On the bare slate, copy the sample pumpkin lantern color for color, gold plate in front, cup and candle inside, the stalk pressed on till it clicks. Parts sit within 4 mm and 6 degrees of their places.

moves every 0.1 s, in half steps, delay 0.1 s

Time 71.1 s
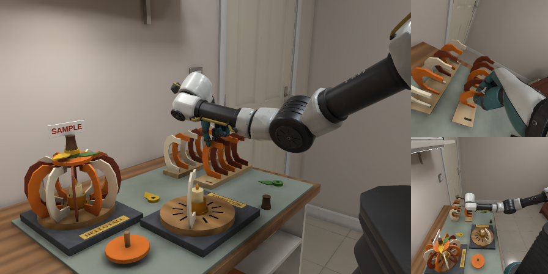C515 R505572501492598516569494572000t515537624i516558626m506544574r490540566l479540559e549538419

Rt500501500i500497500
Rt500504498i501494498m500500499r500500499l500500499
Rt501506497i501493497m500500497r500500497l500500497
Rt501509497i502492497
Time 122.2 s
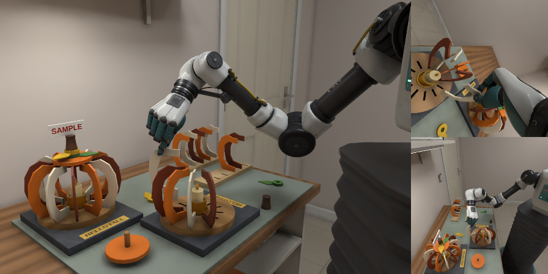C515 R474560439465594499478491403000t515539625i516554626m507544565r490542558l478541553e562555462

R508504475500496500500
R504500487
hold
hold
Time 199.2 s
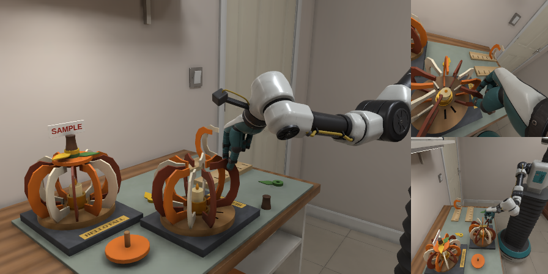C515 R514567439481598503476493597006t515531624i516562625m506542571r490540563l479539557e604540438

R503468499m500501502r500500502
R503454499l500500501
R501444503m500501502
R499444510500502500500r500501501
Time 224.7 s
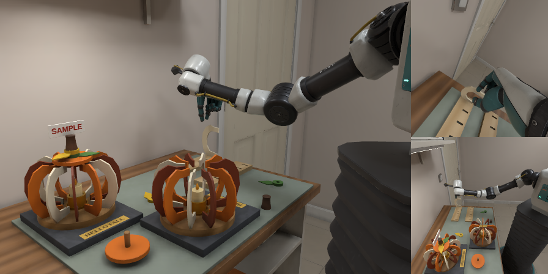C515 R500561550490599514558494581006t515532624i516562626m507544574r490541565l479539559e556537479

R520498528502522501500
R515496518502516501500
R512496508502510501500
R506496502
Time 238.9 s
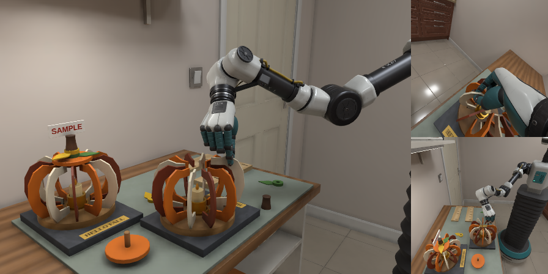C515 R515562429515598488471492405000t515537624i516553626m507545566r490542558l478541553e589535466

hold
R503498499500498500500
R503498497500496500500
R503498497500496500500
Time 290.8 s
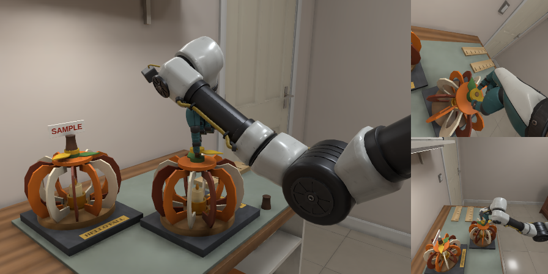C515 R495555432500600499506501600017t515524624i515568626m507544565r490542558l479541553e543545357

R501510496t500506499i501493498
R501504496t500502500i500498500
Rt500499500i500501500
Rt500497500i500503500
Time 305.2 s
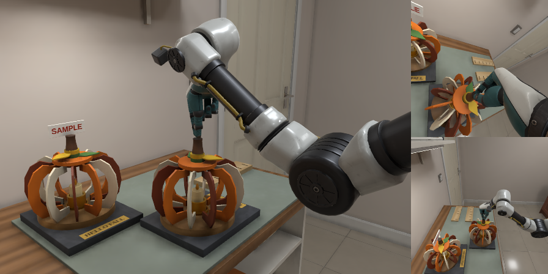C515 R495546432500600500478500598000t515540625i516552626m506543574r490540566l478539560e546544361

R501510496t500504499i500501500
R501510496t500505499i500501500r500500501l501500500
R501514496m500500501
R501518496m500500502r500500502l500500502
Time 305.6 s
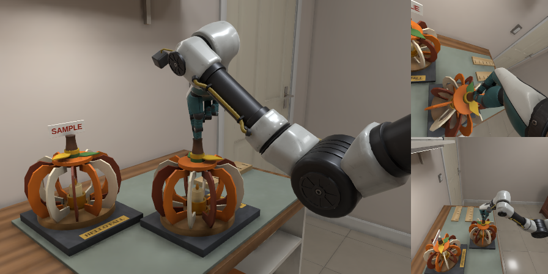C515 R495547432500600501478499598000t515539625i517549625m506543572r490540563l479539557e547544361

R501520498t500504499
R501520498r500500501
R501520498l500500501
R501516498m500500501
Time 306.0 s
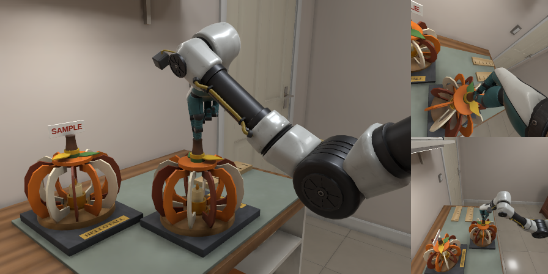C515 R495547432499600501478499598000t515539625i517549625m506543573r490540565l479539559e548545361

R501508496
R501500496
R501490498
R501488496t500503500i499503501
R499488496t500495500i498510502
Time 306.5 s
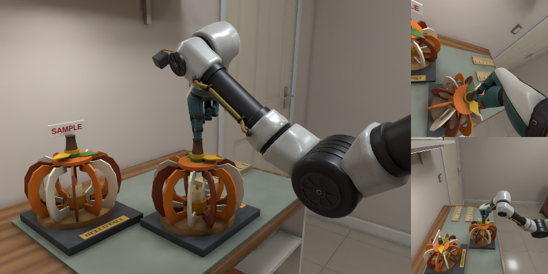C515 R495547432500600500478500598000t515539625i517550625m506543574r490540566l479539560e547544361

R500490494t501487500i498519502
Rt500484499i498519501
Rt500488499i498518500
Ri499511498
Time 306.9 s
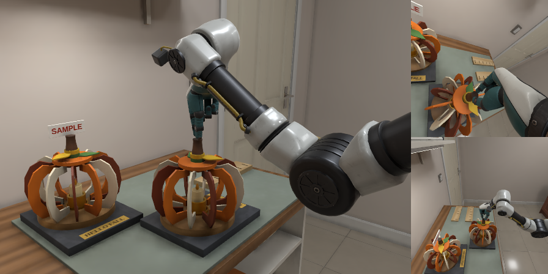C515 R495546432500600500478500598010t515529625i515563628m506543574r490540566l479539560e547544361

Ri500503498
hold
hold
hold
R501500496
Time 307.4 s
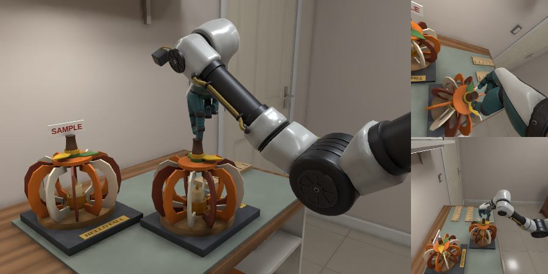C515 R495546432500600500478500598019t515523624i515571626m506543574r490540566l479539560e547544361

R501510496
R501518496
R501522498
R501520498
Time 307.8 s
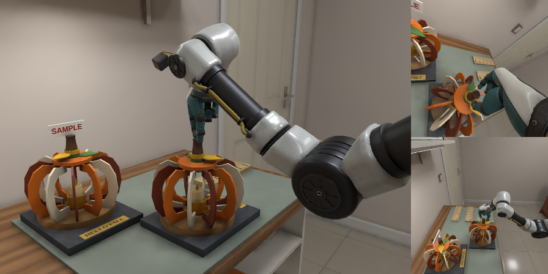C515 R495549432500600500478500598019t515523624i515571626m506543574r490540566l479539560e547545361

R501518496
R501512496
hold
hold
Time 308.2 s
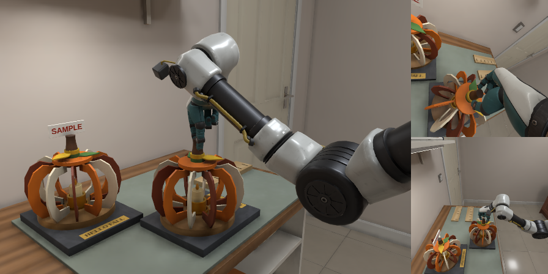C515 R495553432500600500478500598019t515523624i515571626m506543574r490540566l479539560e549547360

hold
Rt500506500i500494500
hold
Ri500494500
Rt500504500i500494500
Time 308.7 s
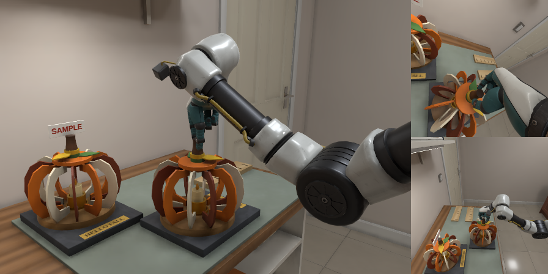C515 R495553432500600500478500598012t515528624i515566626m506543574r490540566l479539560e549547360

Rt500504500i500494500
Rt500504500i501494500
Rt501502499i501496498
Rt501505498i501493497m500500497r500500498l500500498
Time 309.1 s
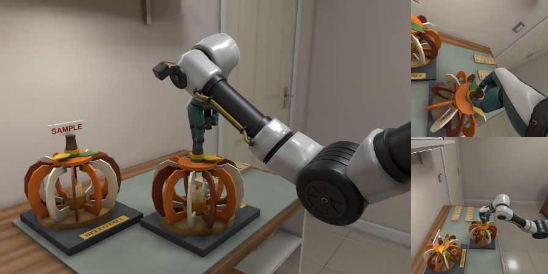C515 R495553432500600500478500598009t515530625i515563626m506543574r490540566l479539560e549547360

R499494496i501494498r500500497
R499490496t500508499i500493499m500500497l501500497
R501486496t500508499i501493499m500500497r500500497
Rm500500497r500500497l501500498
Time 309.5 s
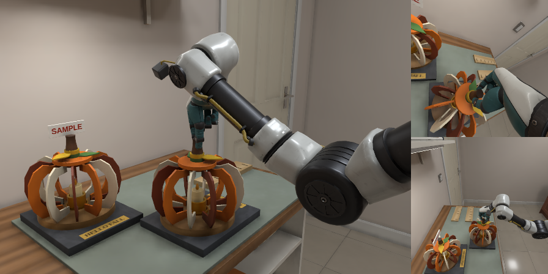C515 R495552432500600500478500598008t515530624i515562626m506543571r490540563l479539557e549547360

R501492498
Rm500500497r500501498l500501498
hold
hold
R501496498
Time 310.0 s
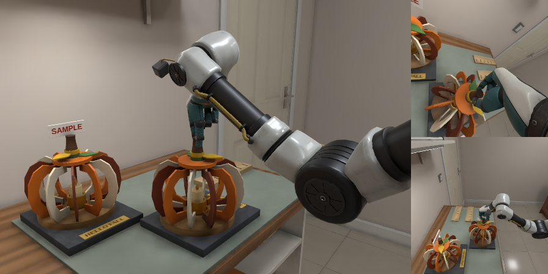C515 R495552432500600500478500598008t515530625i516562626m506544567r490541560l479540554e548546360

R503496499
R503500499
R503504499t501505499i501495499r500501499l500500499
R501504498t500502500i500498500r500500499l500500499
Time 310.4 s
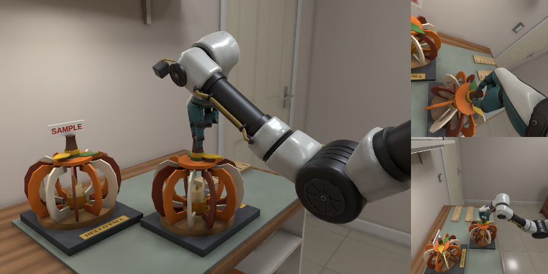C515 R495552432500600500478500598008t515530625i516562626m506544567r490541560l479540554e549546360

Rt500499500i500501500r500499500l500500501
R501498496t500497500i500503500r500500501l500500501
Rt500495500i500505500r500500501
Rt500489499i499512499m500500502r500500502l500500502
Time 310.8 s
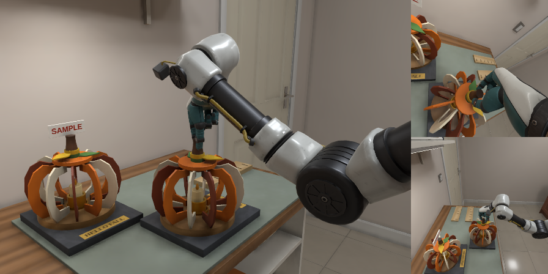C515 R495553432500600500478500598011t515528625i516564626m506543567r491541560l479540555e549546360

Rt500493499i499509499r500499503l501499503
Ri499505499m500500502r500498503l500499504
Rm500500505r500499503
Rt500501500m500500505l500500502
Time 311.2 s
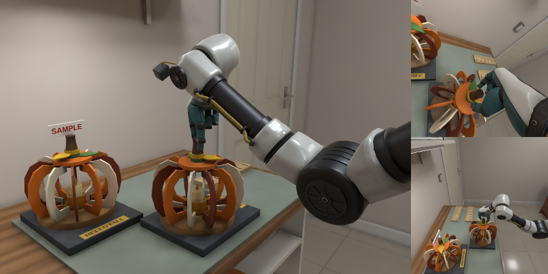C515 R495553432500600500478500598024t515520624i515574625m506543569r491540563l479539558e549547360

Rm500500502
R501490498m500500502r499500502
R501482496
R501468496r500501501
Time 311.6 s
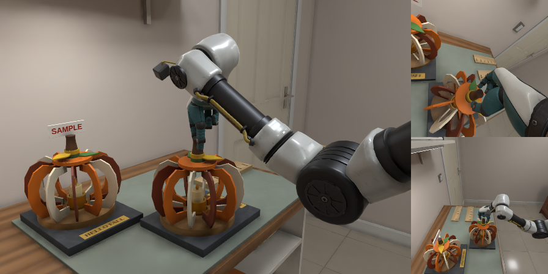C515 R495552432500600500478500598023t515521624i515574625m506543573r490539565l479539559e549547360

R501456496t500498500i500502500
R504444499
R512440502
R530446510
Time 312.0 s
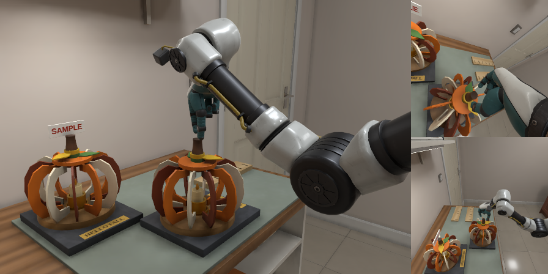C515 R496544432500600500478500598025t515519624i515575625m506543574r490540566l479539559e547544361

R551460519
R571472526
R580474531
R581474529
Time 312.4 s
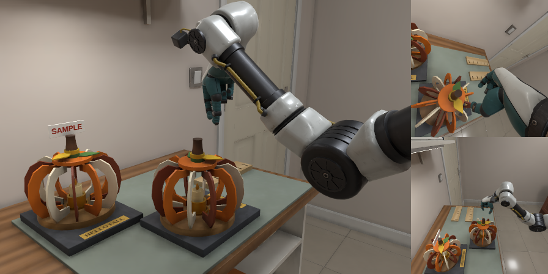C515 R506537437500600500478500598025t515519624i515575625m506543574r490540566l479539559e553540368

R573476527
R559480520
R546482515
R531486508
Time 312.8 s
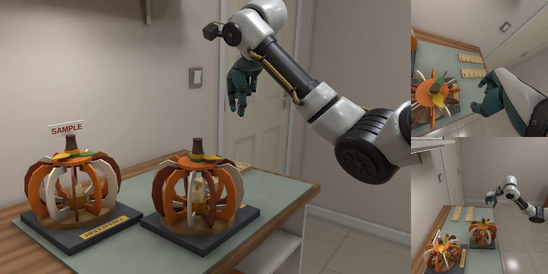C515 R520534442500600500478500598025t515519624i515575625m506543574r490540566l479539559e568538375

R521490505
hold
hold
hold
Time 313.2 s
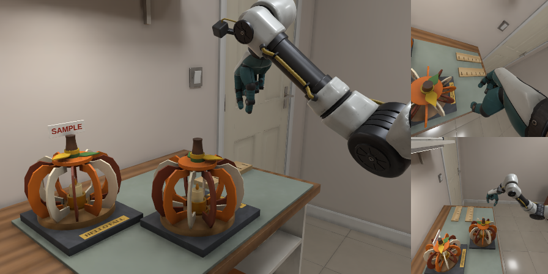C515 R523533443500600500478500598025t515519624i515575625m506543574r490540566l479539559e575535378

hold
hold
hold
hold
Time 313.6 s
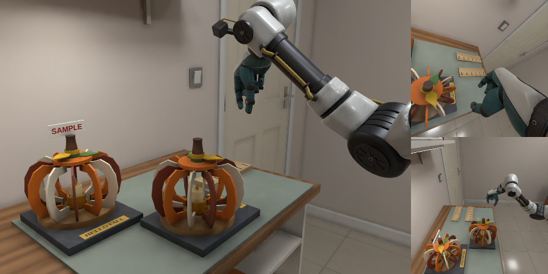C515 R523533443500600500478500598025t515519624i515575625m506543574r490540566l479539559e575535378

hold
hold
hold
hold
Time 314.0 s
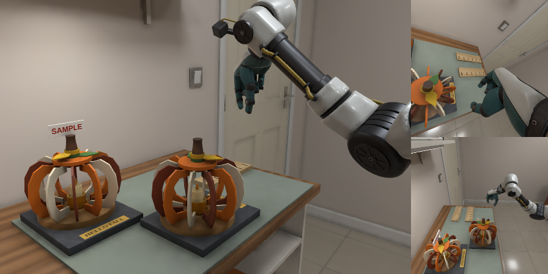C515 R523533443500600500478500598025t515519624i515575625m506543574r490540566l479539559e575535378

done
